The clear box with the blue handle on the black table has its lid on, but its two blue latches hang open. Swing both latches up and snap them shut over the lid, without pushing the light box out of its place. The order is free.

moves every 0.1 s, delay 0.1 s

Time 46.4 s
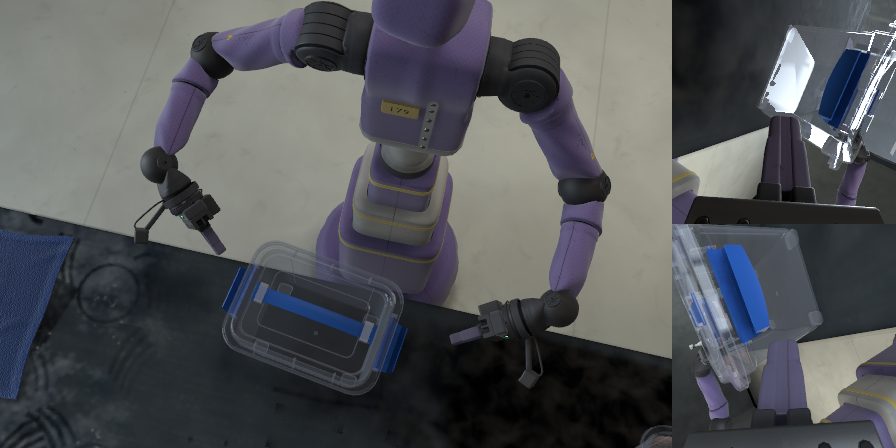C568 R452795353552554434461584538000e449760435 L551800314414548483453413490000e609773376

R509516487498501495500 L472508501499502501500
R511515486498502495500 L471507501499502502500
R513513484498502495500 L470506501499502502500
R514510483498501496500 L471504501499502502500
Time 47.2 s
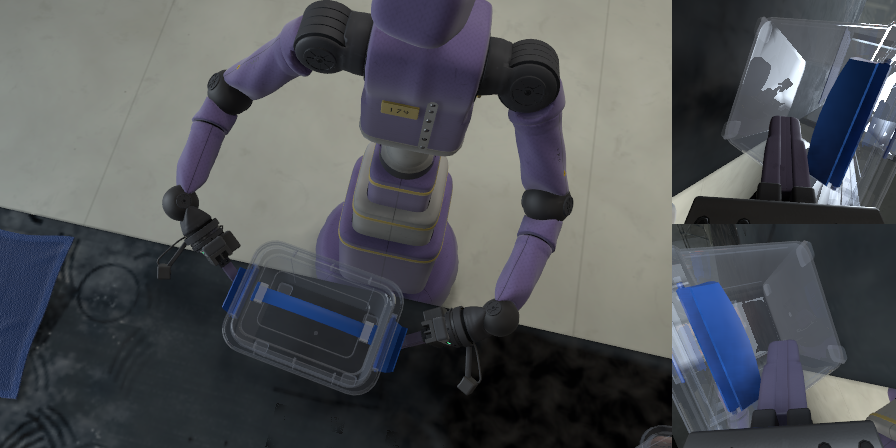C568 R460803340556546431471589535000e455770424 L529803313412545486455411493000e596777371

R493479505 L510479499
R495479504 L507480499
R497480503 L505480499
R498482502 L505481499
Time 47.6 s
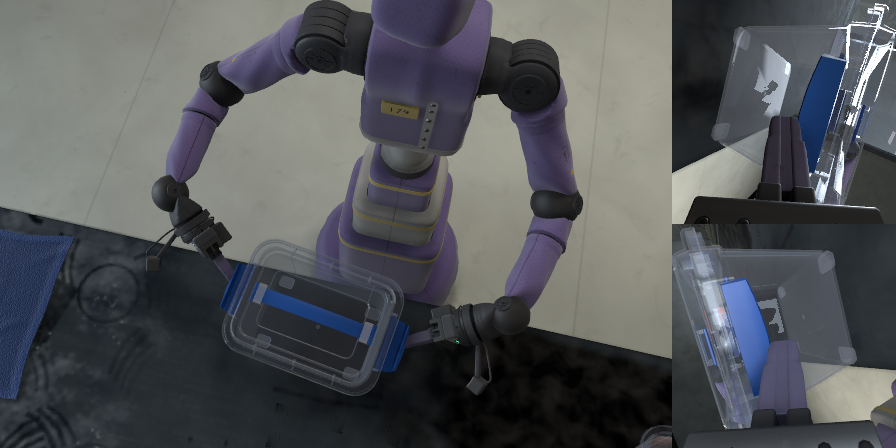C568 R457794341556546431471589535000e452766426 L532794312412546486455411493000e599774369

R500484501 L503484500
R503486501 L500487502
R507489499 L495489504
R510490498 L491490505
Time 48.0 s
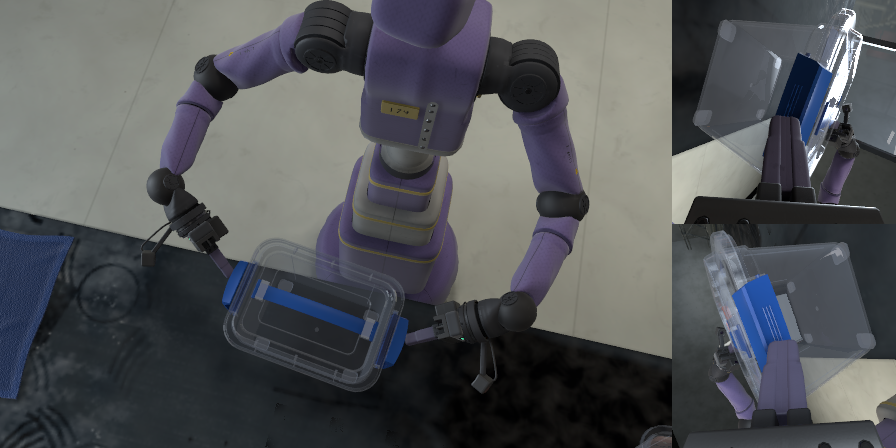C568 R457788341556546431471589536000e450763427 L532788313412546486455411493000e601773368

R512492497499500499500 L489493505
R512495497 L490496505
R511498498 L492498505500501501500
hold
